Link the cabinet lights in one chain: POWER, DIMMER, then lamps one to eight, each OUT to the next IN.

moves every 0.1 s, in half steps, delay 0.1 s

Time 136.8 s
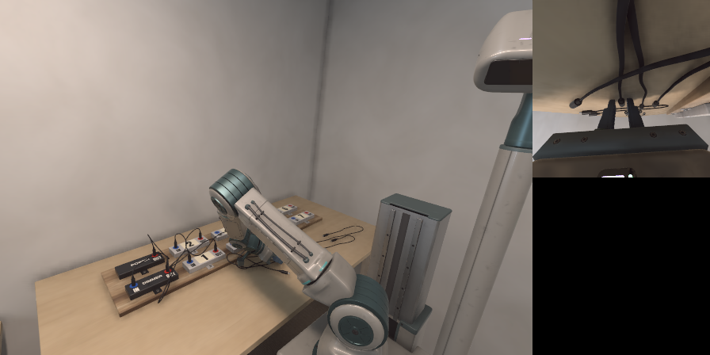C517 R523661473570564532458501591011e482557397

hold
hold
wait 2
R499492504497498510500
R498480509493498520500
R493476520488496526500
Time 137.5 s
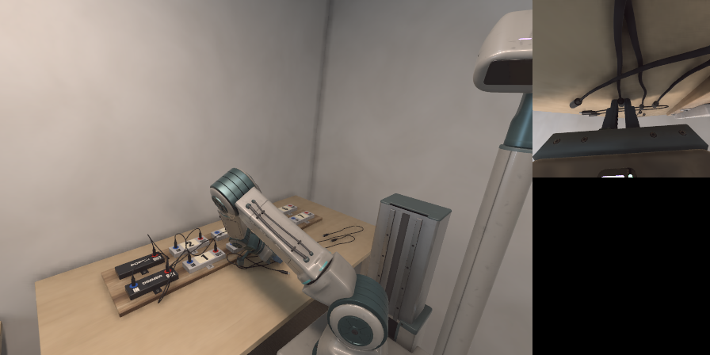C517 R523660474568566531458500591011e484556397

R480480530487494528500
R466488545489492522500
R460498553492490517500
R463508552496490509500
R472516544499490502500
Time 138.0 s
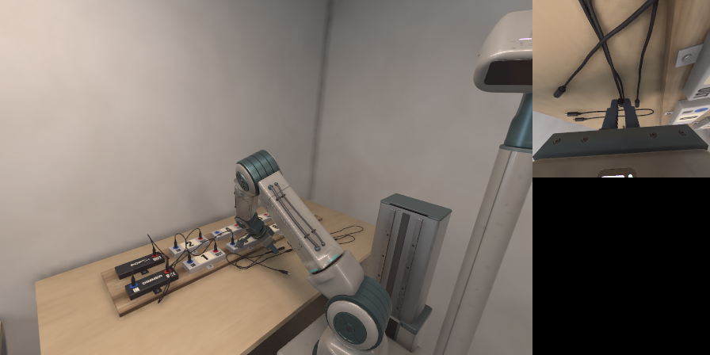C517 R516656483552581527453500588011e498546405

R489518522504496495500
R506516499507502490500
R514512488507504490500
R515510486504504491511
R510506493
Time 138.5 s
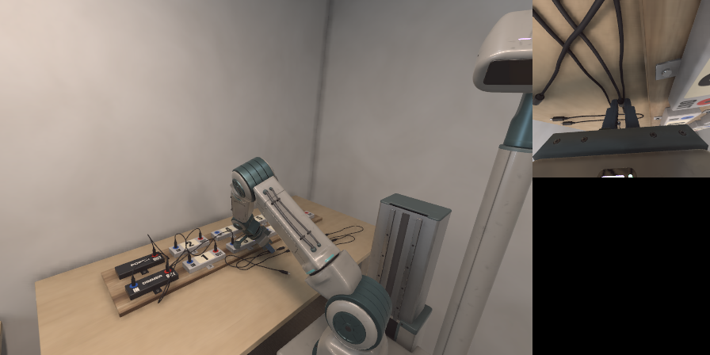C517 R514659488554578531451500587011e494552408

hold
R501502498
R501500498500500500504
R502490491501502498500
R505478484501506498500
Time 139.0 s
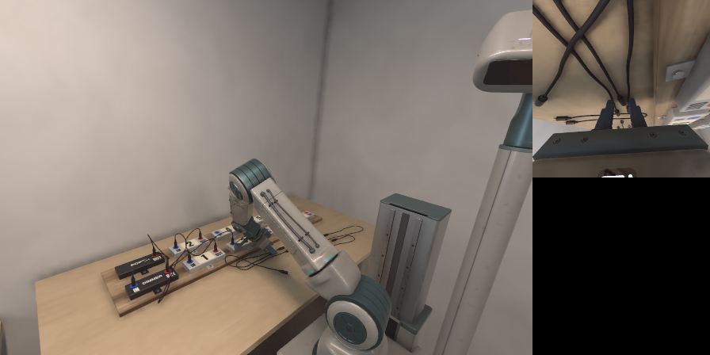C517 R516659486556577531452500588026e493553407

R508476469502518497500
R514478458502532494500
R514486448502538491500
R516490442502538491500
R520492437502540491500
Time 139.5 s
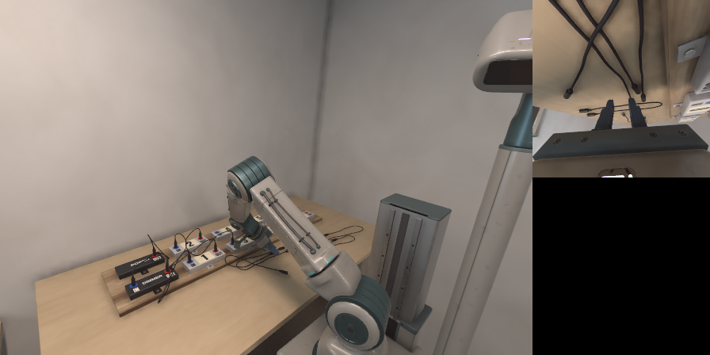C517 R518654478564574520470500595026e492550403

R520494437502540491500
R517500440502538491500
R515504444499538492500
R514506451499538492500
R512508461499538492500
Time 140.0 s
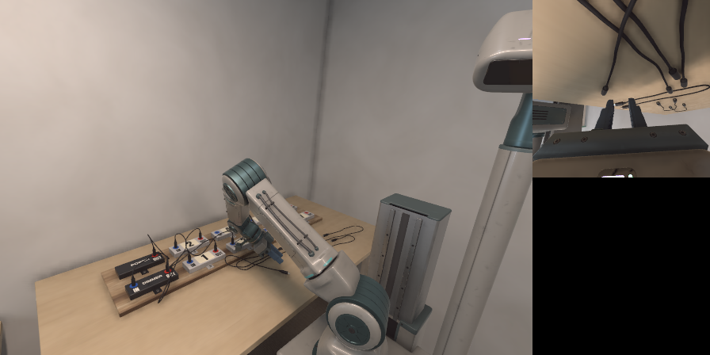C517 R523652462573568497505500600026e489552401

R508510473498528493500
R504510485498518496500
R503508492
hold
hold
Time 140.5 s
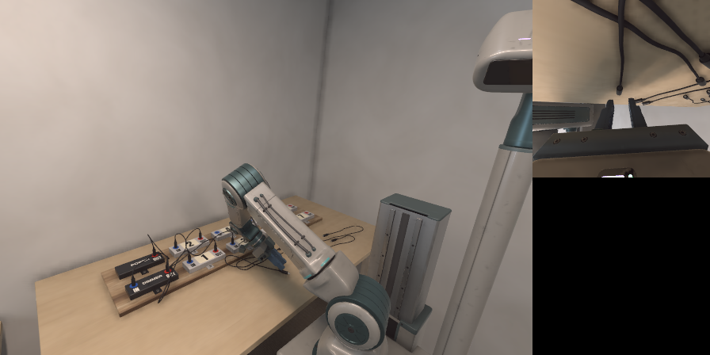C517 R525654456574564480526500596026e489556404

hold
R501512498500514500500
R504524495500524500500
R504528498500520500500
R502526497500510500500
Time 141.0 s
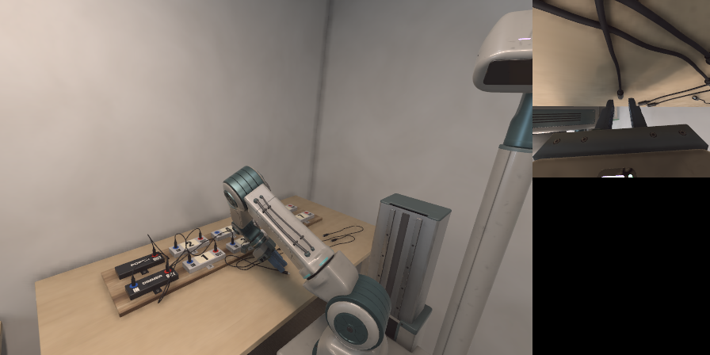C517 R525657455572564472536500593026e489558407

R501520498
R500516500
R500508500
hold
R500504500500500500494
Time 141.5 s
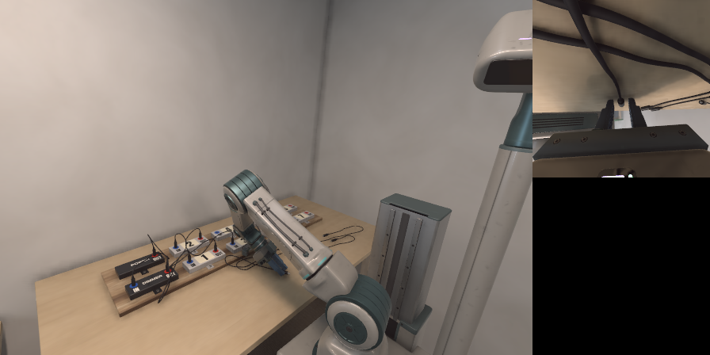C517 R526660455571564470539500592026e489561410

hold
R500506500
hold
R502506501502500501480
hold
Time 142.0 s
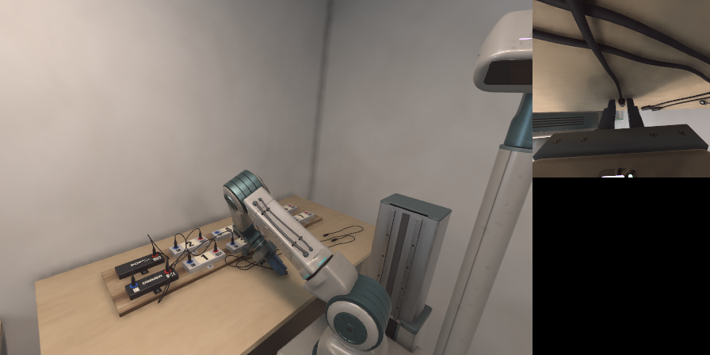C517 R525660454571564469539501592011e489561410

R502506504
hold
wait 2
R496490502
R489470502502500504500
R473446500506506515500
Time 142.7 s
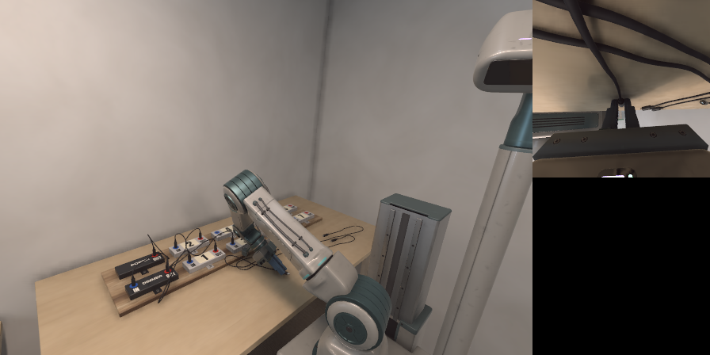C517 R525660455571564470539500592011e489561410

R458432496510512523500
R442426494512514527500
R430428493514514525500
R424432495512514524500
R424434495512514521500
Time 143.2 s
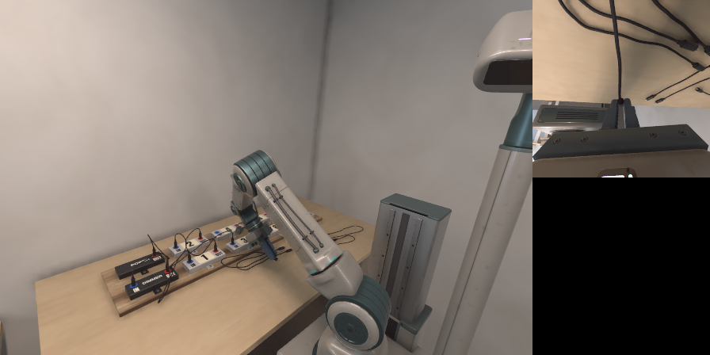C517 R513642454555579471547500588011e497544402

R431430496512512521500
R441422496513510520500
R455412496511510518500
R467408498510510517500
R478404499511510516500
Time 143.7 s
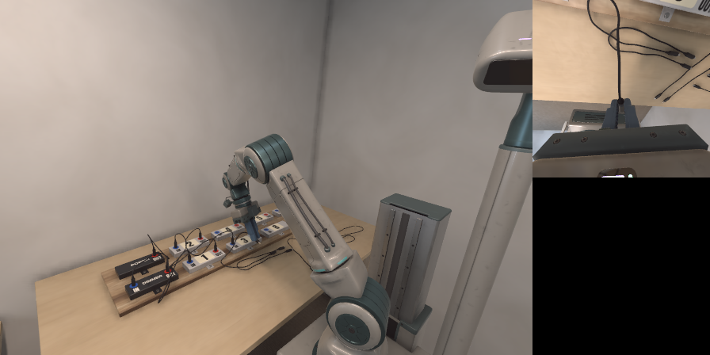C517 R496622453536590476556500583011e504533392

R484402498510508513500
R488402499509508512500
R494404498509508512500
R500402500509508512500
R501400498509506512500
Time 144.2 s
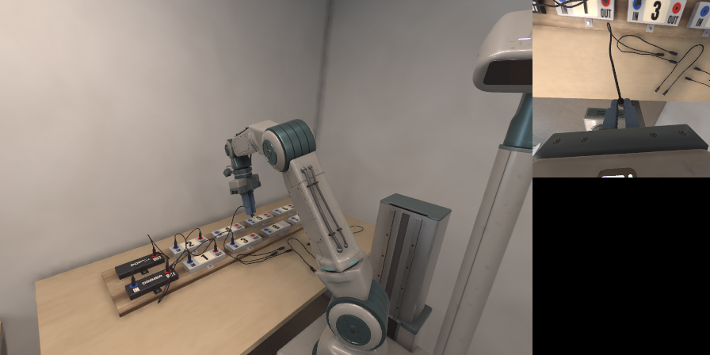C517 R492596452523596482563500578011e515523384

R500402500509506512500
R500402500509508512500
R500402500510508510500
R500402500512508511500
R500402500512508511500
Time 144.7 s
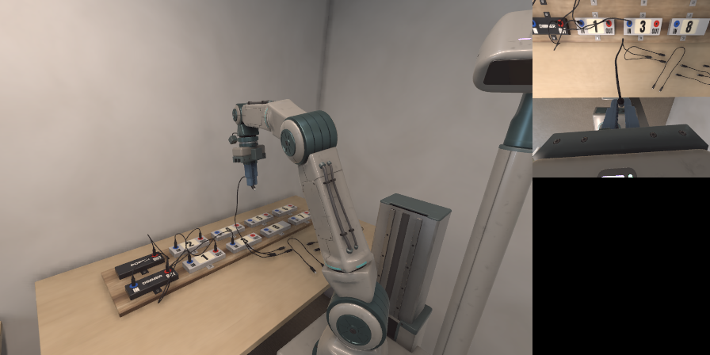C517 R492569452511599489568500573011e523518380

R500402500512508511500
R500408500512508511500
R500420500512508511500
R500444500508506509500
R500468500
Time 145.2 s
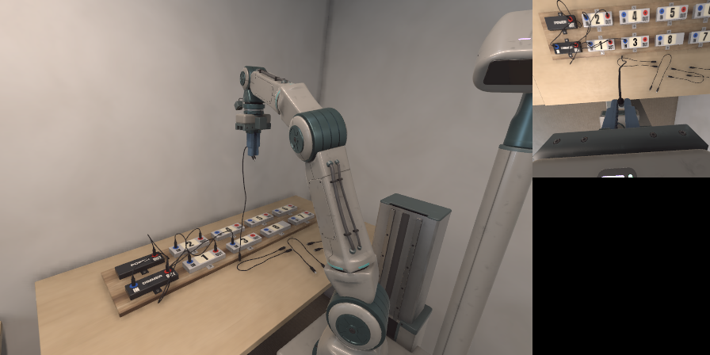C517 R492544452501600500573500568011e527517379

R498488499502500501500
R500498500502500501500
hold
hold
R499502502
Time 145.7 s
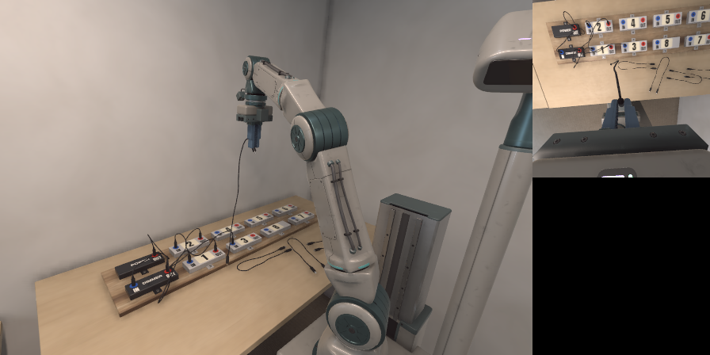C517 R492539452498600502574500567011e528517379

hold
hold
hold
hold
hold
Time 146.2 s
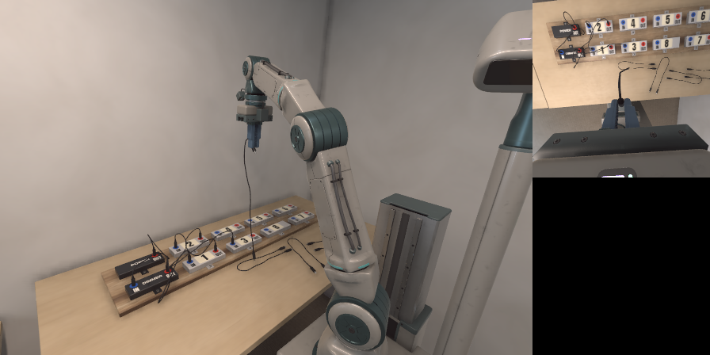C517 R492539452498600502574500567011e528517379

hold
hold
hold
hold
hold
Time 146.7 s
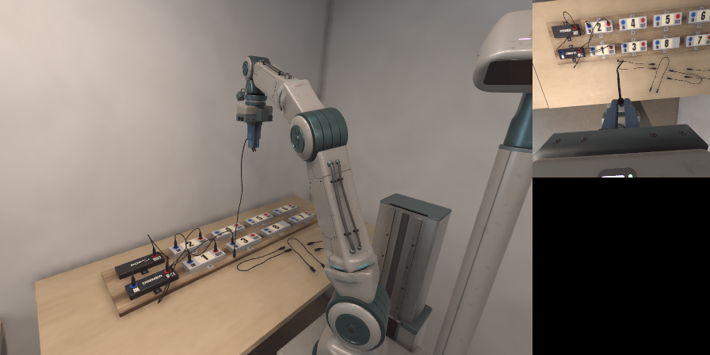C517 R492539452498600502574500567011e528517379

hold
hold
hold
hold
hold
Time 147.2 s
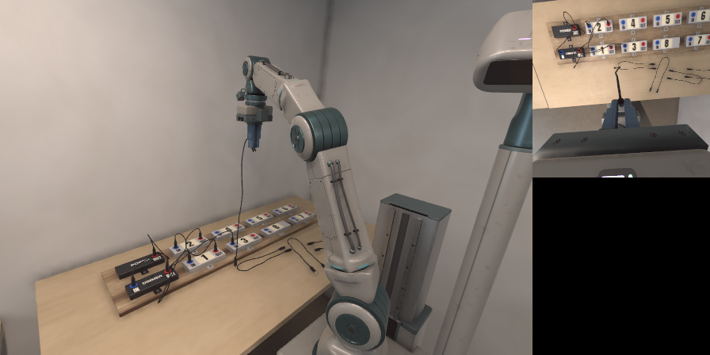C517 R492539452498600502574500567011e528517379

hold
hold
hold
hold
hold
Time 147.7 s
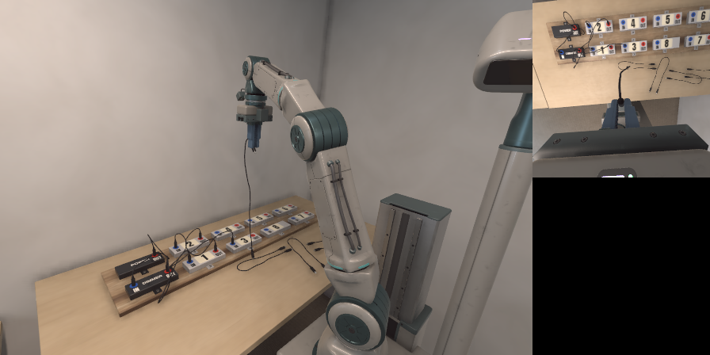C517 R492539452498600502574500567011e528517379

hold
hold
hold
hold
hold
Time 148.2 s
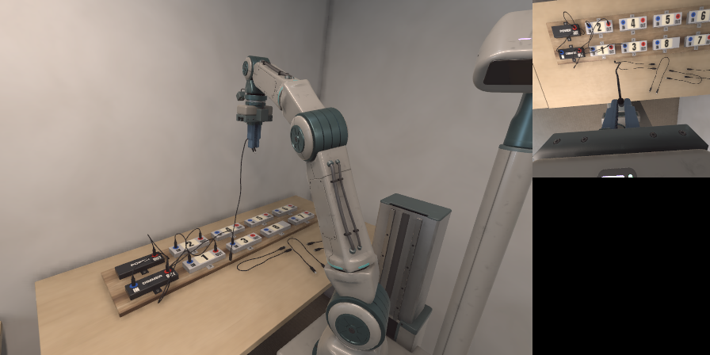C517 R492539452498600502574500567011e528517379

hold
hold
hold
hold
hold
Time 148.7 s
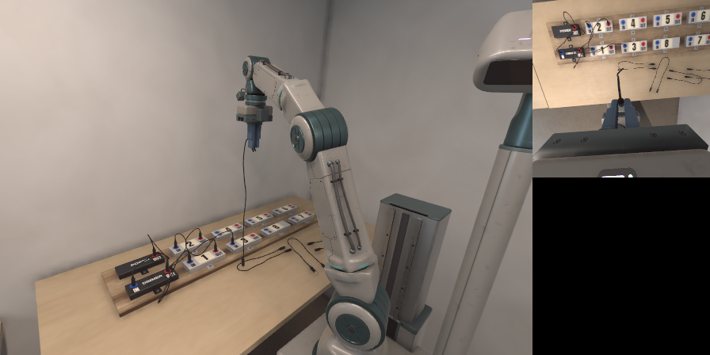C517 R492539452498600502574500567011e528517379

hold
hold
hold
hold
hold
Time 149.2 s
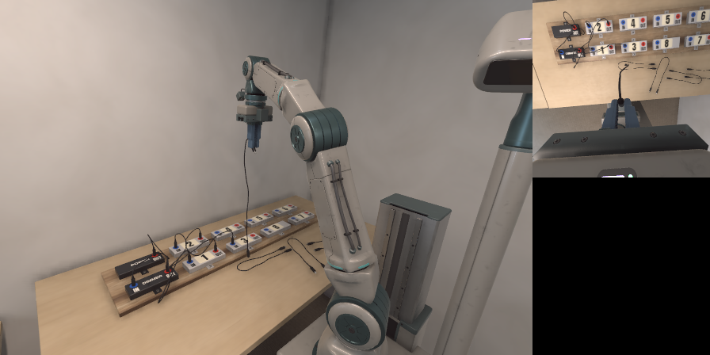C517 R492539452498600502574500567011e528517379

hold
hold
hold
hold
hold
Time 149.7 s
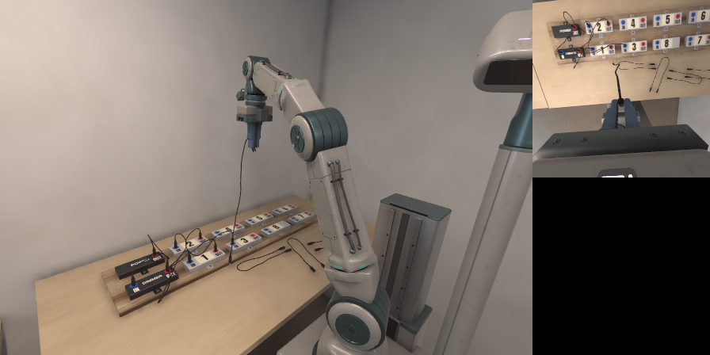C517 R492539452498600502574500567011e528517379

hold
hold
hold
hold
hold
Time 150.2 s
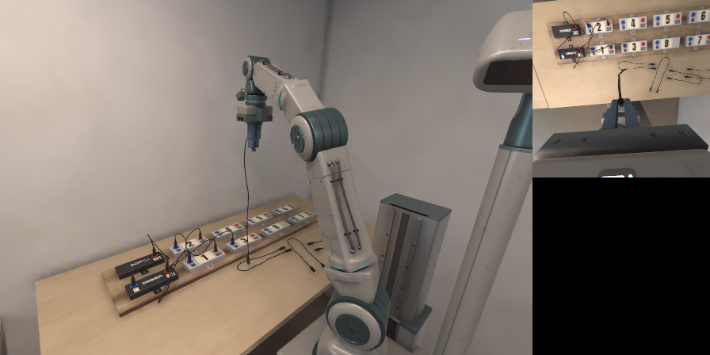C517 R492539452498600502574500567011e528517379

hold
hold
hold
hold
hold
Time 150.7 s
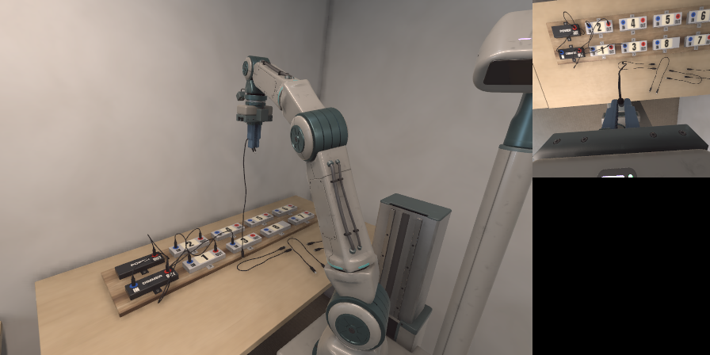C517 R492539452498600502574500567011e528517379

hold
hold
hold
hold
hold
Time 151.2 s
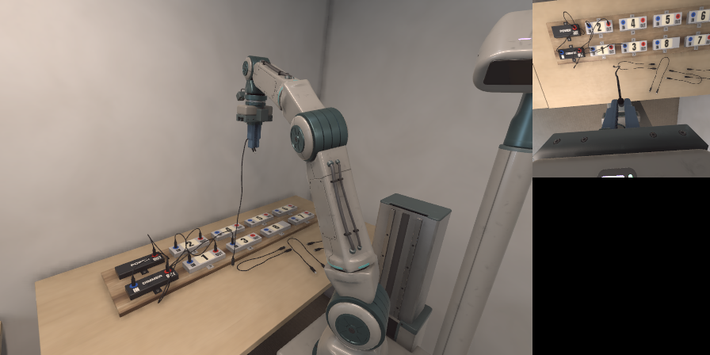C517 R492539452498600502574500567011e528517379

hold
R506502482502498501500
R513502462503494502500
R525504434505488506500
R530514417507484508500
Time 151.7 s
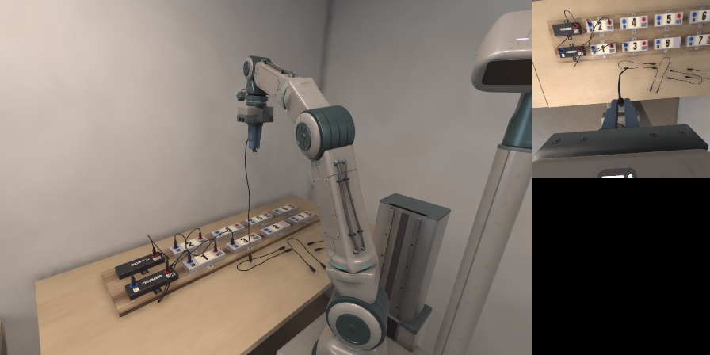C517 R493539449497600503573500569011e532515375

R532532411507480510500
R528550419509476512500
R519574444509472514500
R509592474509472514500
R502602507508474513500
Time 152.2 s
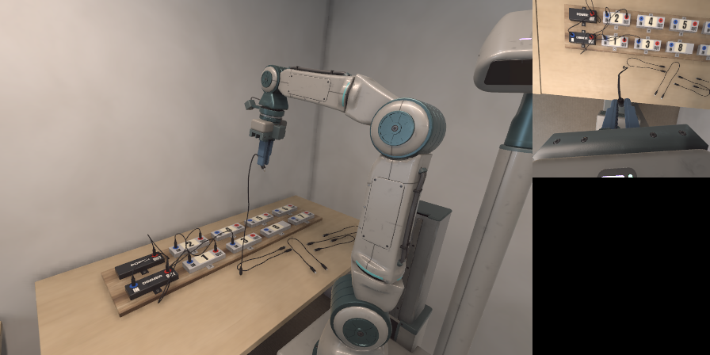C517 R500549429486599510558500582011e564511358

R496600532506476512500
R495592554506480512500
R494584565507482510500
R495578574506484509500
R493572580504486508500
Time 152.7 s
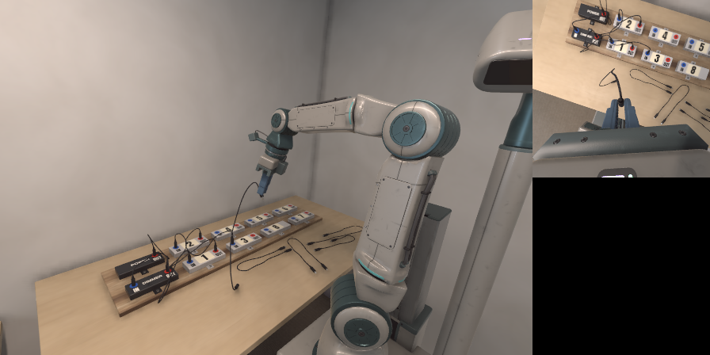C517 R499574438473596511539500592011e566511359

R492568584504486508500
R492564587504488508500
R493560590504488508500
R493560590504486508500
R493562590504486508500
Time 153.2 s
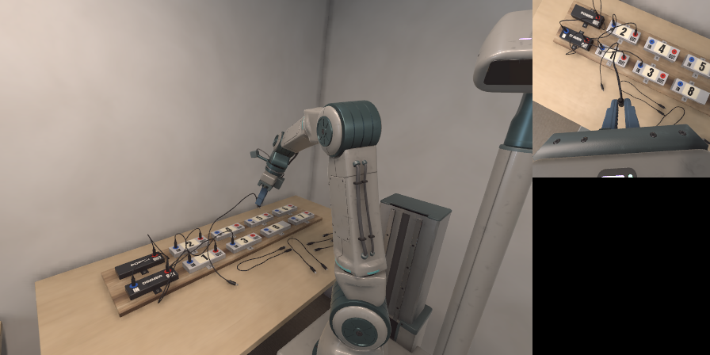C517 R497591459464593509528501596011e536513371

R492562587503486510500
R492562587503484510500
R490562587504482511500
R490560587503482512500
R491560586502480514500
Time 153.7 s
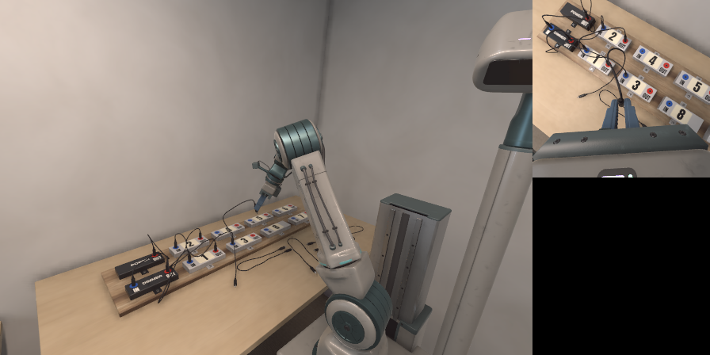C517 R495608483456589506514500599011e519526396

R492564581502478514500
R491568576501476516500
R492578564499476514500
R493588552499476514500
R494590535499478514500
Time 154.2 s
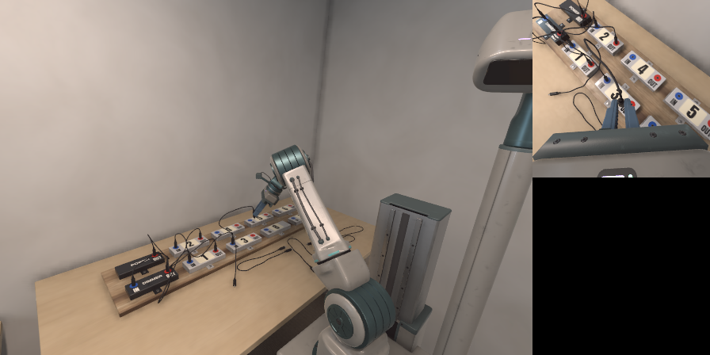C517 R493625504444583496494500600011e520547423

R496582519499482514500
R498560509498488509500
R499538502499492504500
R498518499
hold
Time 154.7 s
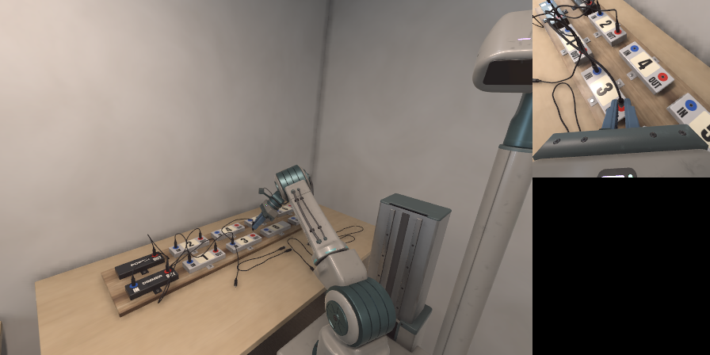C517 R492643509438577487479500598011e524563436

hold
hold
hold
hold
hold
